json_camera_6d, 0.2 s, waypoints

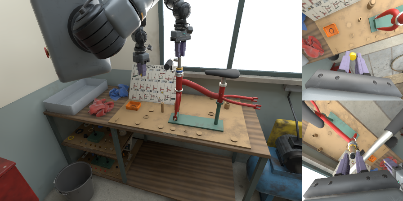R 157 -252 894, 5 86 50, -87 28 -39, 22. L -53 -163 982, 5 86 50, 66 35 -67, 21. Base. Camera 698, -6 -86 -50
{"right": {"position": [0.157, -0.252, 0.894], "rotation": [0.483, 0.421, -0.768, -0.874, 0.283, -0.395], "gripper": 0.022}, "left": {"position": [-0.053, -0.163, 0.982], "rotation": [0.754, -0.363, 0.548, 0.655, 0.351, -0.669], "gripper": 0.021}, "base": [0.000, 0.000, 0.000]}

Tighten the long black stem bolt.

{"right": {"position": [0.157, -0.253, 0.894], "rotation": [0.821, 0.245, -0.515, -0.567, 0.446, -0.693], "gripper": 0.022}, "left": {"position": [-0.053, -0.163, 0.982], "rotation": [0.754, -0.363, 0.548, 0.655, 0.351, -0.669], "gripper": 0.000}, "base": [0.000, 0.000, 0.000]}
